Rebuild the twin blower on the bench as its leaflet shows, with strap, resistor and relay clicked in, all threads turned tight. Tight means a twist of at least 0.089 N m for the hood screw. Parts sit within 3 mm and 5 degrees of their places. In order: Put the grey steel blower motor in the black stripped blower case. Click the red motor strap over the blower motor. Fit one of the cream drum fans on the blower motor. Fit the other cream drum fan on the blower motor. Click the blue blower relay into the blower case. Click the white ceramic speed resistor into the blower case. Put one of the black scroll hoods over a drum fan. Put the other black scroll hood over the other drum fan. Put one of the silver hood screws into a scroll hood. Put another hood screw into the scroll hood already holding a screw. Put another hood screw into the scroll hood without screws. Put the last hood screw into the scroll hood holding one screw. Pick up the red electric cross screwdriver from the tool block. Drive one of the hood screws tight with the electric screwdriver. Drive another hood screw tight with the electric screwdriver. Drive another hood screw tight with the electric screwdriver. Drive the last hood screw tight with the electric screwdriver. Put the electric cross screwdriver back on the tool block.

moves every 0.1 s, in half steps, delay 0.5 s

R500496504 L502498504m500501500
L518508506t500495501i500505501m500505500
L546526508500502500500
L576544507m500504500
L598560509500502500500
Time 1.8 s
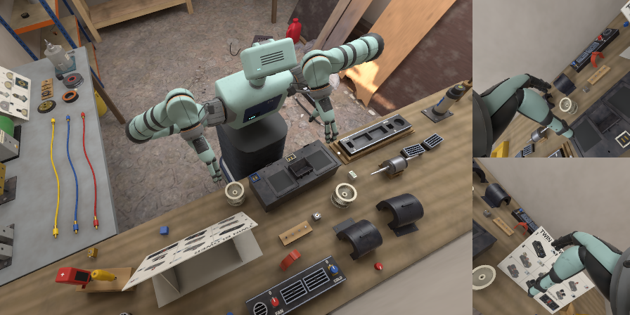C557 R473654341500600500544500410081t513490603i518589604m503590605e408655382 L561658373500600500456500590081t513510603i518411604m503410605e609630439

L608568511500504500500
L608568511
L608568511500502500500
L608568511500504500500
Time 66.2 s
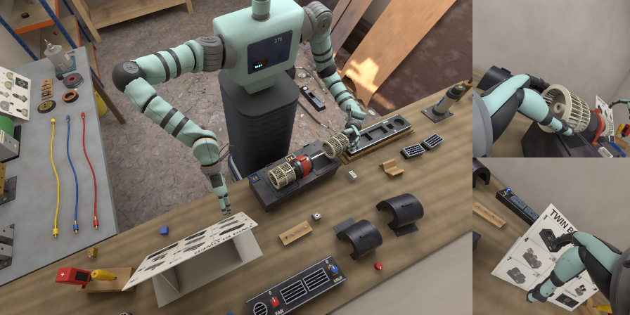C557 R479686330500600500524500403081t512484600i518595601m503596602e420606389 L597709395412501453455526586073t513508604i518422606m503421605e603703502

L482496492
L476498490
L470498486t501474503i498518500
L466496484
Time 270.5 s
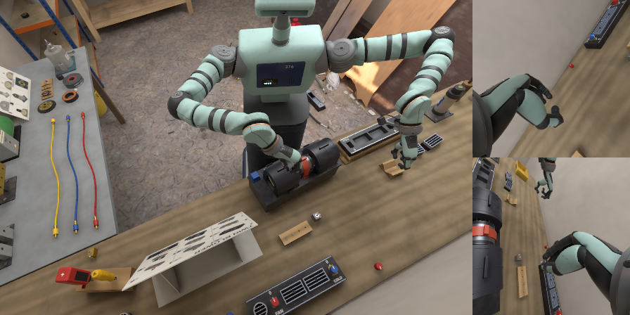C557 R534669346506599489596492475003t513531605i520547605m505544606e446640393 L630687356500600500486500599009t514476591i515445591m505463562e667631441

R492522566502462504500
R494524566502464504500
R494532562504466504500
R496542556504466504500
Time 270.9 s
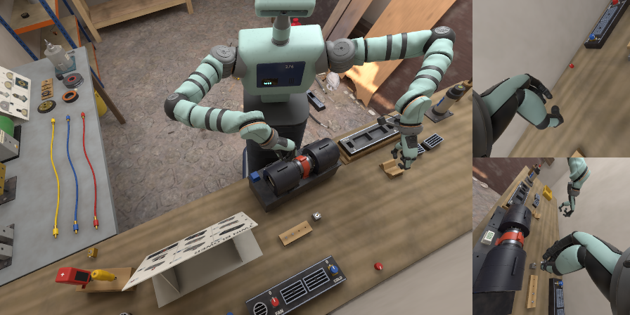C557 R532673359505600492600495503003t513531605i520547605m505544606e443643394 L630687356500600500486499599009t514476591i515445591m505463562e667631441

R498556546502470504500 L498498502
R498570534502476504500
R498574522502484502500
R500574510500490500500
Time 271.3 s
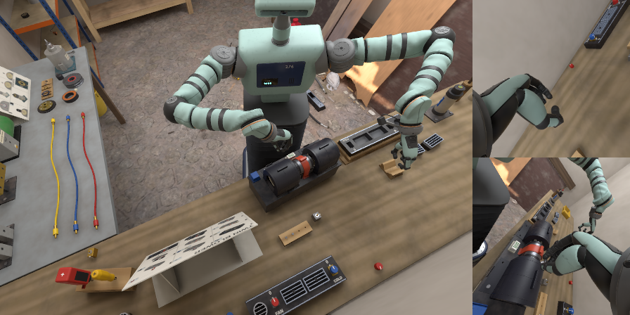C557 R531679373504600494595498530003t513531605i520547605m505544606e442648395 L630687356500600500486500599009t514476591i515445591m505463562e667631441

R500564504500492500500
R498550504500494502500
R498526504
hold
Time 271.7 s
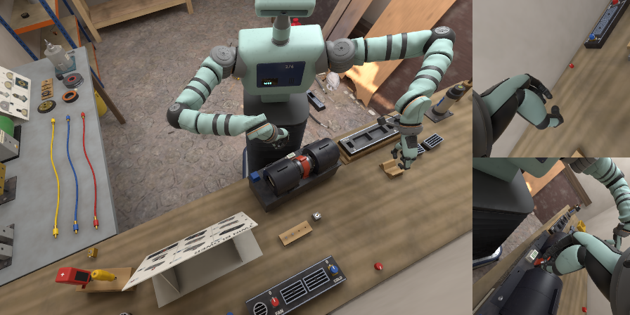C557 R531690381502600496588500547003t513531605i520547605m505544606e443654394 L630687356500600500486500599009t514476591i515445591m505463562e667631441

hold
hold
R498498502
R498500502
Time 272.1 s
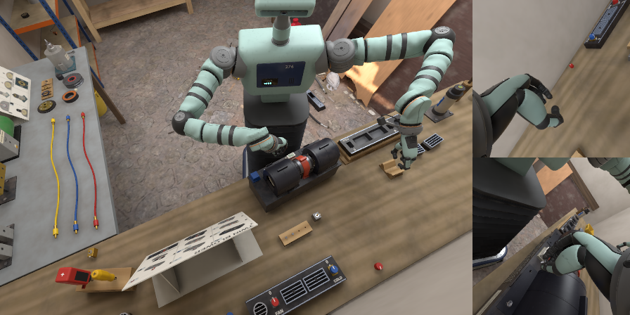C557 R531705383501600497585500553003t513531605i520547605m505544606e444664395 L629687356500600500486500599009t514476591i515445591m505463562e667631441

R500512498
R502524494
R502528492
R502526494
R500522496
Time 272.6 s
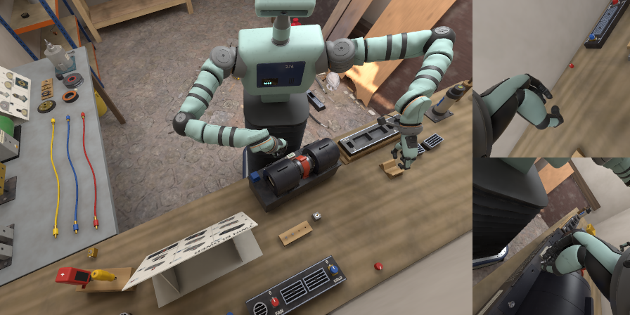C557 R531706383501600497585501553003t513531605i520547605m505544606e444664395 L630687356500600500486500599009t514476591i515445591m505463562e667631441

R500516498
R500512500
R500510500
hold
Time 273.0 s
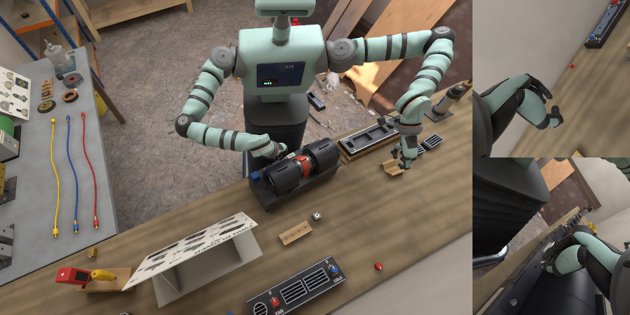C557 R532712381501600497585500553003t513531605i520547605m505544606e445668395 L630687356500600500486500599009t514476591i515445591m505463562e667631441

R498500502
hold
hold
hold
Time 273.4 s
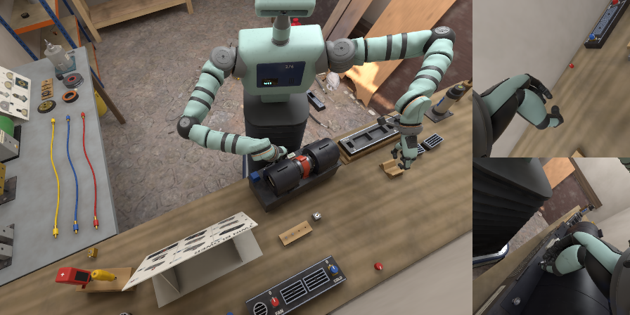C557 R532716380501600497585501553003t513531605i520547605m505544606e447671395 L630687356500600500486500599009t514476591i515445591m505463562e667631441

hold
hold
R496496502
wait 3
R498500502
R500502502
